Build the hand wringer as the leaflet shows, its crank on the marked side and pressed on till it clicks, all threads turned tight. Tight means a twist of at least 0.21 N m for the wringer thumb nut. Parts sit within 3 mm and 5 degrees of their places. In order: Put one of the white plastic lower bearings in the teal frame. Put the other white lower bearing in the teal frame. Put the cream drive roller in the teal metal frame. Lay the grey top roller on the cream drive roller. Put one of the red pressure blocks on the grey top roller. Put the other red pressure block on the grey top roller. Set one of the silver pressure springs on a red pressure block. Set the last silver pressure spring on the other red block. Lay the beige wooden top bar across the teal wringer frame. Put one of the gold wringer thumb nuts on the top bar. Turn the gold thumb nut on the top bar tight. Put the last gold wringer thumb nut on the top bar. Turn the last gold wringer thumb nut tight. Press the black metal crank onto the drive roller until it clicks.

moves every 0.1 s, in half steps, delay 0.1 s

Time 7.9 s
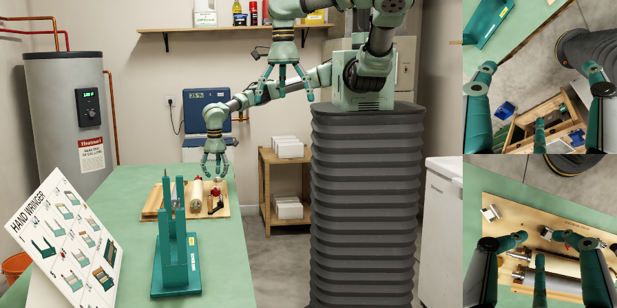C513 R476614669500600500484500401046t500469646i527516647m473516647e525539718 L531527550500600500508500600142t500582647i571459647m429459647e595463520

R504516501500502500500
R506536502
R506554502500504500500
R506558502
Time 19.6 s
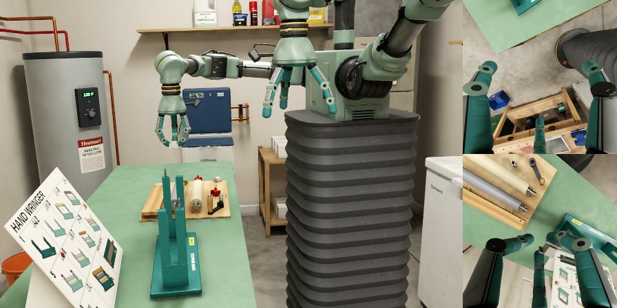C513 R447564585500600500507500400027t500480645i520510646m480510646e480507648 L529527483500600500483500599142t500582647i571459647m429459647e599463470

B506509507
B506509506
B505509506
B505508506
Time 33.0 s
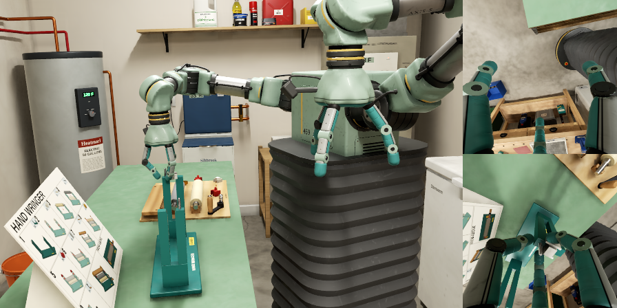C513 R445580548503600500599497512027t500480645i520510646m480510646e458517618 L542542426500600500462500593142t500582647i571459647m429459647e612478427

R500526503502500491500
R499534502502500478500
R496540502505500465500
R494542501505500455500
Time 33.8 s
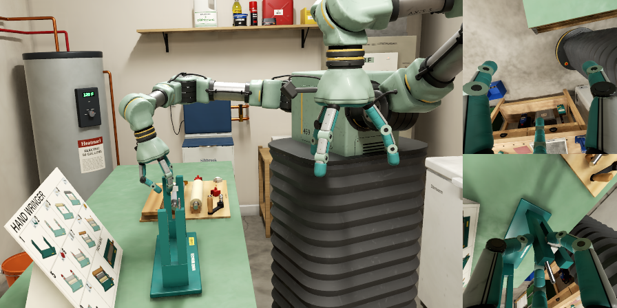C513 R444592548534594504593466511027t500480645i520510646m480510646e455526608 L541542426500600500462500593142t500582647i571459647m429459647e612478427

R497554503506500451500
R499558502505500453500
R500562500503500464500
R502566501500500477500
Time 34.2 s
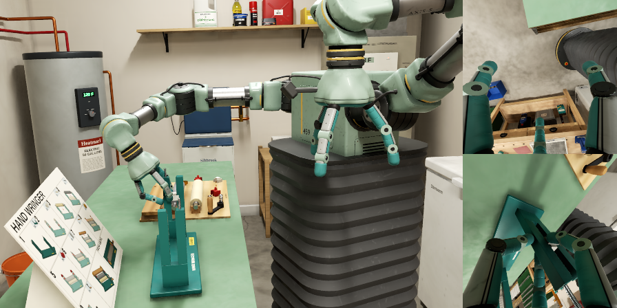C513 R444600548558582507581442510027t500480645i520510646m480510646e455534595 L542542426500600500462500593142t500582647i571459647m429459647e612478427

R503564503500500490500
R503560505 L502496504
R505550504
R505538504
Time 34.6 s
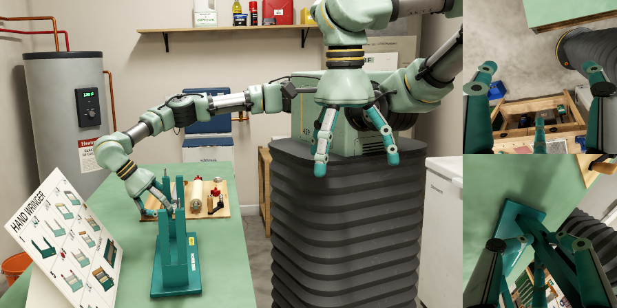C513 R444609548563577507577436510027t500480645i520510646m480510646e455540591 L541542426500600500462500593142t500582647i571459647m429459647e612478427

R503524503
hold
hold
hold
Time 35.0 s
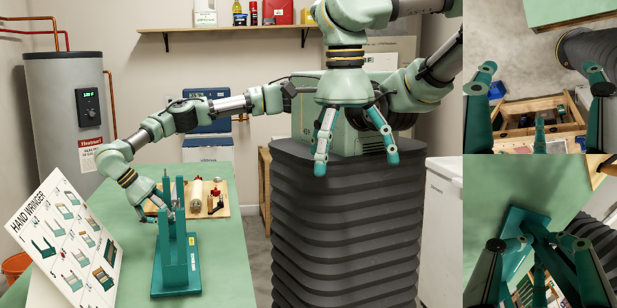C513 R444614548563577507577437510027t500480645i520510646m480510646e456543590 L541542426500600500462500593142t500582647i571459647m429459647e612478427

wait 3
R503498503i498499499m502499499
Ri501500500m499500500
R505496504t500498500i501501500m498501500
R505494504t500496500i502502500m497502500
Rt500495500i503502500m497502500
R503490503t500496500i504502500m497502500
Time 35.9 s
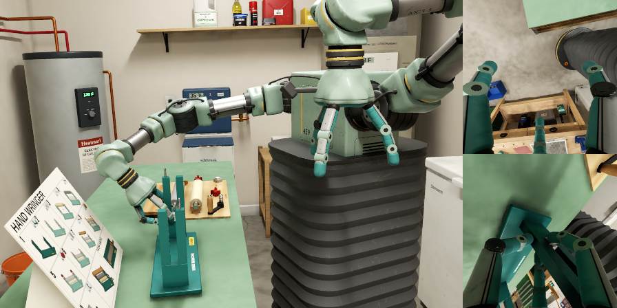C513 R444614548563577507577437510032t500477645i522511646m478512646e456543590 L541542426500600500462500593142t500582647i571459647m429459647e612478427

R499476502t500497500i503502500m498502500
R496454502t500497501
R497424503500500503500
R500398503499500507500t500498501i500501500
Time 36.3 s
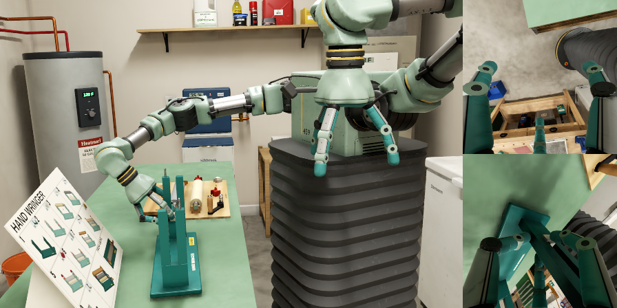C513 R444611548563577507577437510039t500473645i525513646m475513646e455541590 L541542426500600500462500593142t500582647i571459647m429459647e612478427

R503382503496500520500
R505376504495500532500m500501500
R507374503494500542500t500499500
R509376505495500547500
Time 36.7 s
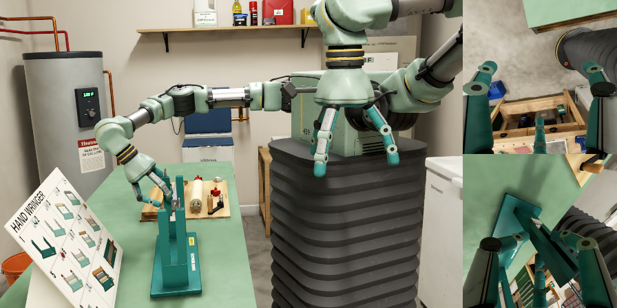C513 R443593548554584506583446511041t500472646i525514646m475514646e455526601 L541542426500600500462500593142t500582647i571459647m429459647e612478427

R507380503492500551500
R508386509494500549500t500498500i502501500m498501500
R512394536493496538500
R519406572494492523500
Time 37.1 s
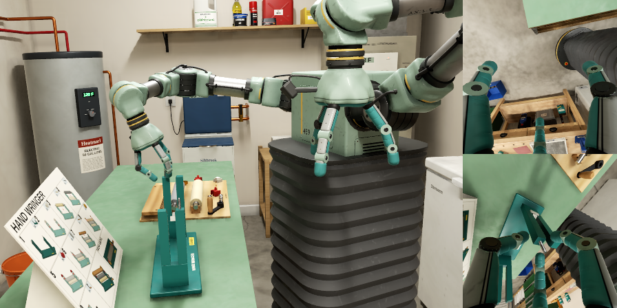C513 R444575549530595503595470512043t500470646i525515646m475515646e458513612 L541542426500600500462500593142t500582647i571459647m429459647e612478427

R521442610494488513500
R522482639495484509500
R513518652495482506500
R504536657495480506500
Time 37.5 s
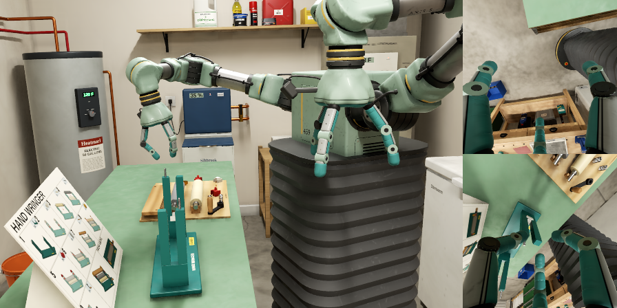C513 R446567564521598502596479519045t500469646i527515646m473516647e464509631 L541542426500600500462500593142t500582647i571459647m429459647e612478427

R495544658496480505500
R492544659498480506500
R496544657498482506500
R504544657497482507500
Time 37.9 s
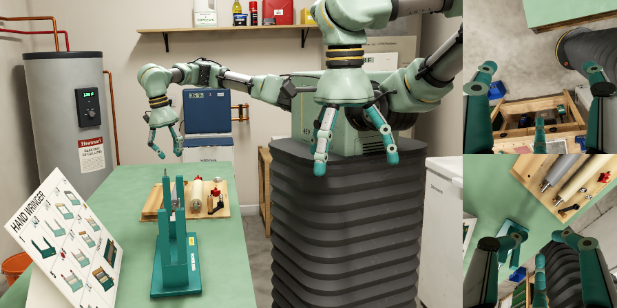C513 R445573586518598501594482528045t500469646i527515646m473516647e470513646 L541542426500600500462500593142t500582647i571459647m429459647e612478427

R514542658497482507500
R521542659497482507500
R530542656498482506500
R539542652498482506500
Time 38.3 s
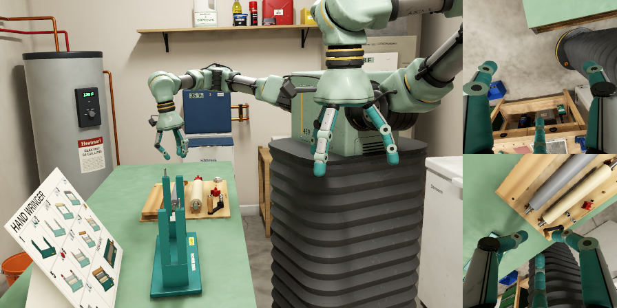C513 R446579610514599501592487537045t500469646i527515646m473516647e484519663 L541542426500600500462500593142t500582647i571459647m429459647e612478427

R548542650499482507500
R556542646499482507500
R566544644499482507500
R572544640499480507500
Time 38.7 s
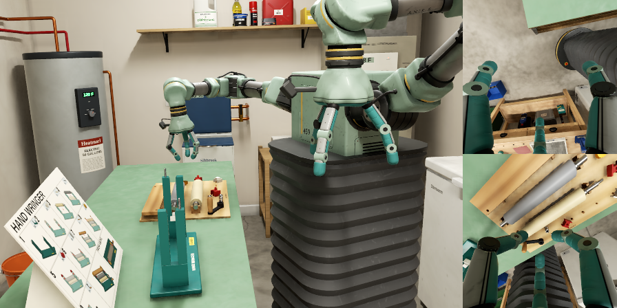C513 R453587637510599500588491547045t500469646i527515646m473516647e506532680 L541542426500600500462500593142t500582647i571459647m429459647e612478427

R572544640499480507500e631572545
R567544642499480507500
R561546644499480507500
R551546647499480507500
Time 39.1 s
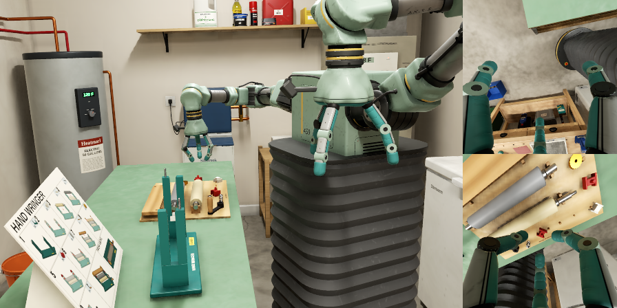C513 R463594659506600500582495556045t500469646i527515646m473516647e526542686 L541542426500600500462500593142t500582647i571459647m429459647e612478427

R543548651499480507500e589526511
R537550648499482507500e570524505
R531560630501484506500e551528500
R525568605501486506500
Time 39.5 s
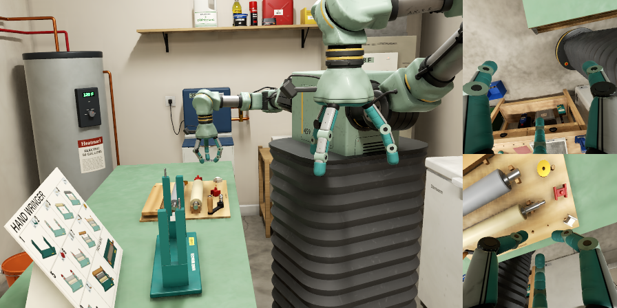C513 R469602681502600499576499565045t500469646i527515646m473516647e539546688 L541542426500600500462500593142t500582647i571459647m429459647e612478427

R519566569
R511558540
R506540518
R505522507
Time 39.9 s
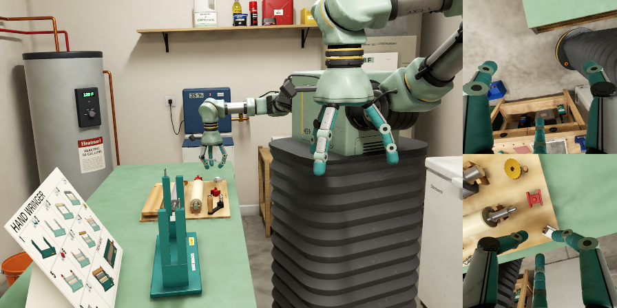C513 R472613693501600499573500568045t500469646i527515646m473516647e541549687 L541542426500600500462500593142t500582647i571459647m429459647e611478427

R503508503502500501500
R503502500
hold
hold
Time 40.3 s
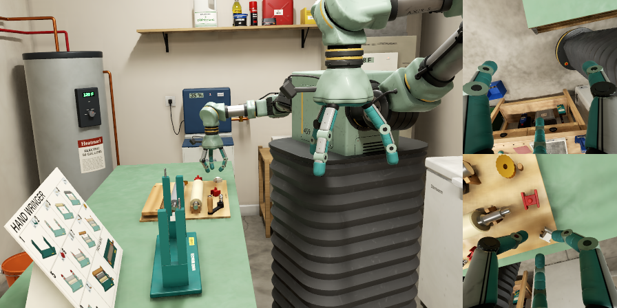C513 R472615693500600499573500568045t500469646i527515646m473516647e541550687 L541542426500600500462500593142t500582647i571459647m429459647e611478427

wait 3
R503496497
hold
R503496497
hold
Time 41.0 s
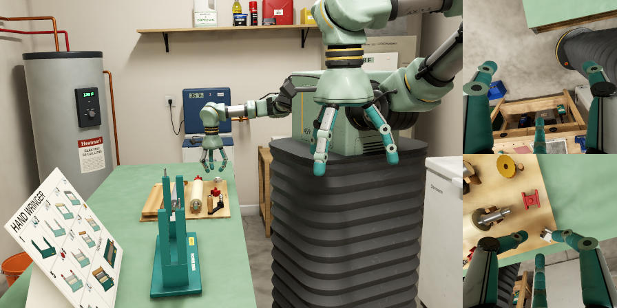C513 R472615693500600500573500568045t500469646i527515646m473516647e541550687 L541542426500600500462500593142t500582647i571459647m429459647e611478427

hold
R503514497
R503534497
R503550497e497524495
R503554497e498530493
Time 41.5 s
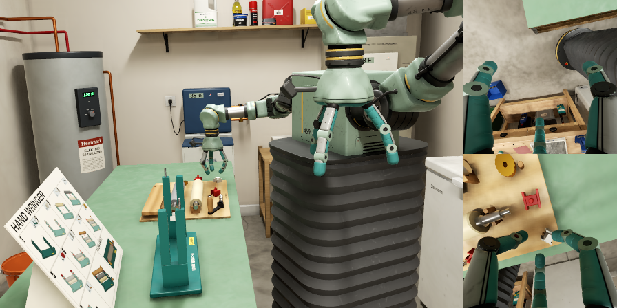C513 R472618693500600500573500568045t500469646i527515646m473516647e541550687 L541542426500600500462500593142t500582647i571459647m429459647e611478427

R501550498
R503542500t500504500i497498500m503498500
R503530500t500512500i490494500m510494500
R503518500t500503499i496498499m504498499
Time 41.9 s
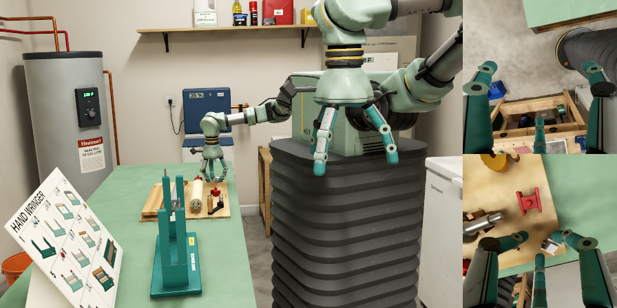C513 R472626693501600500573500568042t500471646i525514646m475515647e540554686 L541542426500600500462500593142t500582647i571459647m429459647e611478427

Rt500502500i498499500m502499500
R503502500t500501500i499500500m501499500
Rt500506499i494497498m506497498
Rt500505499i494497498
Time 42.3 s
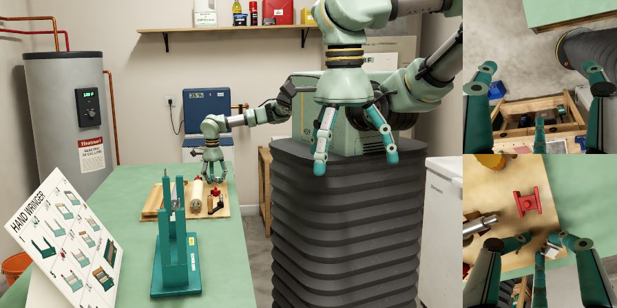C513 R472628693500600500573500568030t500478646i521512646m479512646e540555686 L541542426500600500462500593142t500582647i571459647m429459647e612478427

Rm505497498
hold
hold
R501494498
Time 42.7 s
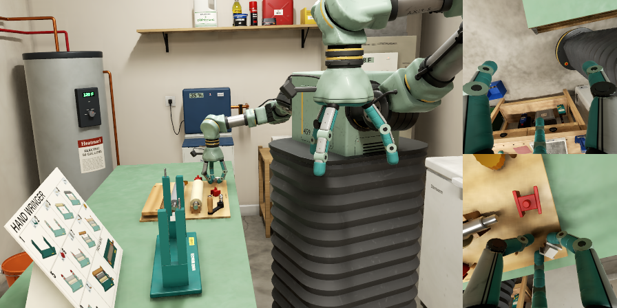C513 R472628693500600500573500568027t500480645i520510646m480510646e540555686 L541542426500600500462500593142t500582647i571459647m429459647e611478427

R501484498
R501464498
R503420497e509470508
R502378488502496501500e510456510
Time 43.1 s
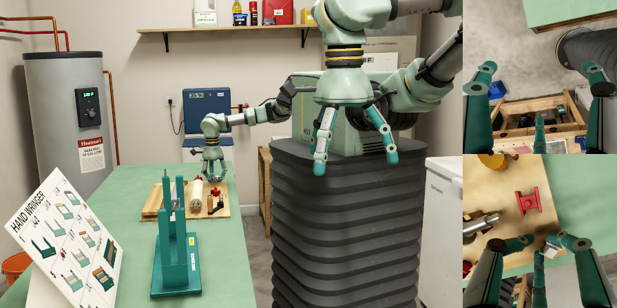C513 R472624693500600500573500568027t500481645i520510646m480510646e541554686 L541542426500600500462500593142t500582647i571459647m429459647e611478427

R500360459502486501500
R497366421500472500500
R493392381500460500500e479454506
R486416355500448500500e462466503
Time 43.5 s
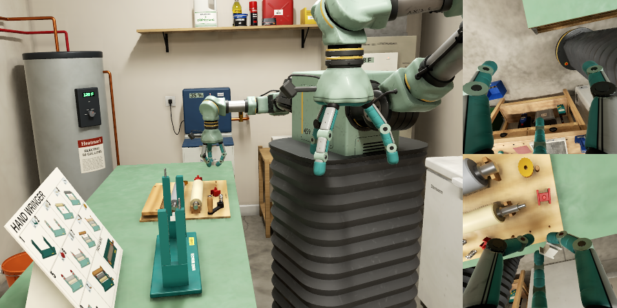C513 R471604683499600500565500576026t500481645i520510646m480510646e542546688 L541542426500600500462500593142t500582647i571459647m429459647e611478427

R474432345500442500500e433468497
R460438344498440499500e408464493
R443440348498438499500e380458483
R429442352498440499500e365454473
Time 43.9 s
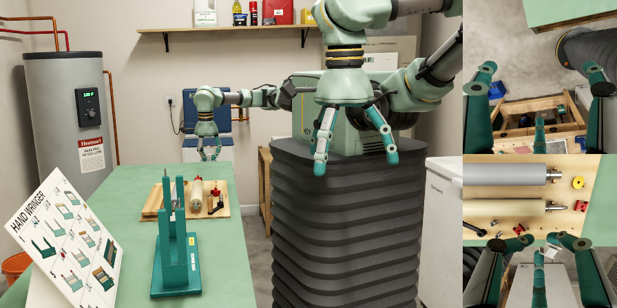C513 R466595662499600500542500591026t500481645i520510646m480510646e534542688 L541542426500600500462500593142t500582647i571459647m429459647e611478427

R425444351498442499500
R427446348500444500500
R435448345500446500500
R444450341500448500500
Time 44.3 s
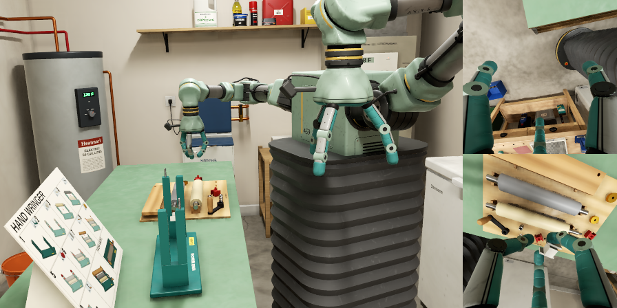C513 R453586636500600500508500600026t500481645i520510646m480510646e508532681 L541542426500600500462500593142t500582647i571459647m429459647e612478427

R455452337499450502500
R466454333497452500500
R478454330497454500500
R486456329498454499500e388446391
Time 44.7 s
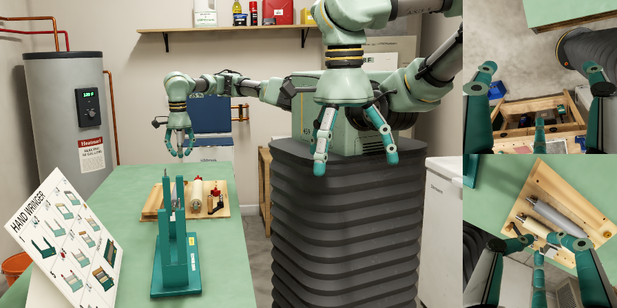C513 R447579611500600500482500598026t500481645i520510646m480510646e488523668 L541542426500600500462500593142t500582647i571459647m429459647e612478427

R496456330500454500500e395444382
R505454329499454502500
R516454331499454502500
R531452332497452500500
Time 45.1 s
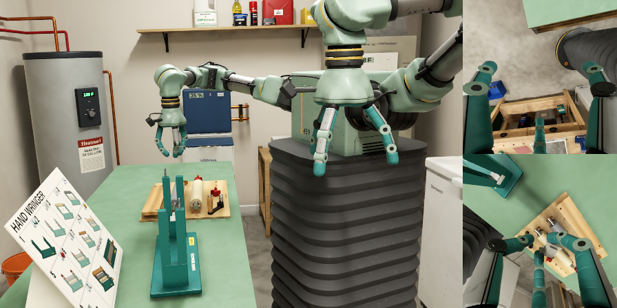C513 R446572584500600500458500591026t500481645i520510646m480510646e473515649 L541542426500600500462500593142t500582647i571459647m429459647e612478427

R544454335498450499500
R553454337498448499500
R560462340500446500500
R567472341500442500500
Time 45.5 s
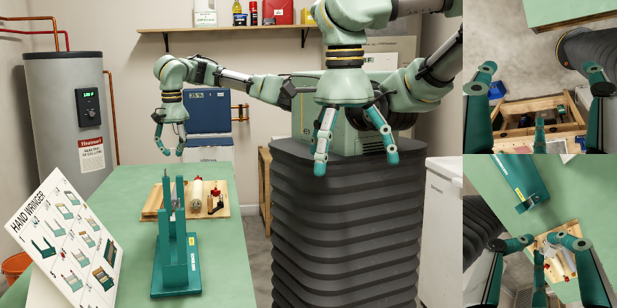C513 R452566561500600500438500578026t500481645i520510646m480510646e465510634 L541542426500600500462500593142t500582647i571459647m429459647e612478427

R572482342499438502500
R570490341498436499500
R555494336498436499500
R535496333498436499500
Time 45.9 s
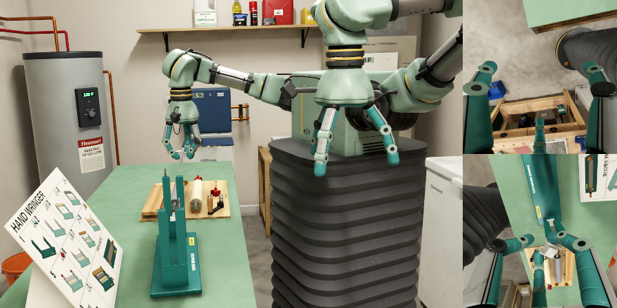C513 R462563536500600501416500554026t500481645i520510646m480510646e459505610 L541542426500600500462500593142t500582647i571459647m429459647e612478427

R518498329497438500500
R505498329497438500500
R499500327497440500500
R496500330499440502500
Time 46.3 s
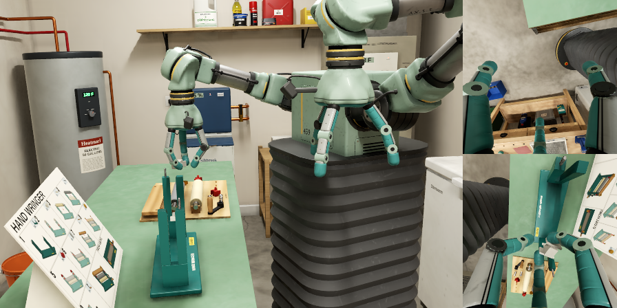C513 R465563509501600501403501523026t500481645i520510646m480510646e460503583 L541542426500600500462500593142t500582647i571459647m429459647e612478427

R496512343499446502500
R497524367499452502500
R497536405497466500500
R499540445497478500500
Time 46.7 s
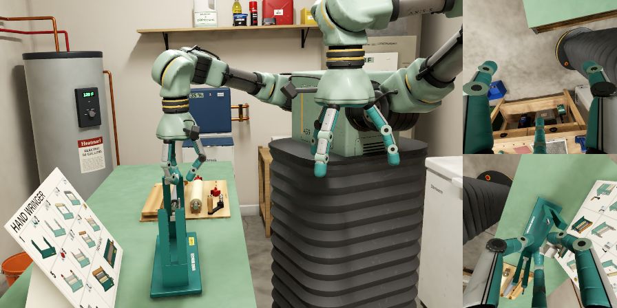C513 R464567483501600501400501492026t500481645i520510646m480510646e470505554 L542542426500600500462500593142t500582647i571459647m429459647e612478427

R497532475
R499520492
hold
R502502501
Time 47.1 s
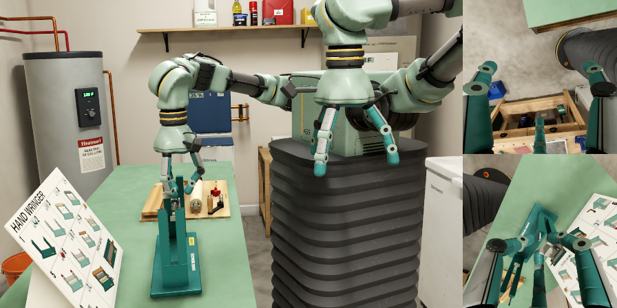C513 R464571479501600500401501488026t500481645i520510646m480510646e471509550 L541542426500600500462500593142t500582647i571459647m429459647e612477427

hold
hold
hold
R502498504
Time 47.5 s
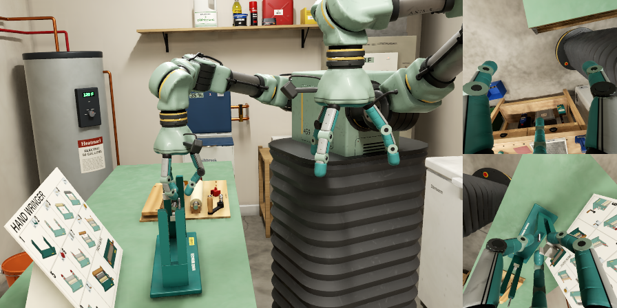C513 R464571479501600500401501488026t500481645i520510646m480510646e471509550 L542542426500600500462500593142t500582647i571459647m429459647e612478427

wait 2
R502498507
R504498508
hold
R502498507
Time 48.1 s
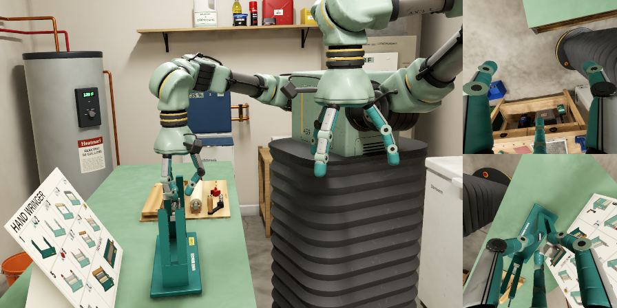C513 R464572480501600500401501488026t500481645i520510646m480510646e471509550 L541542426500600500462500593142t500582647i571459647m429459647e612478427

hold
hold
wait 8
R502510504502502504500
R503522503502502507500
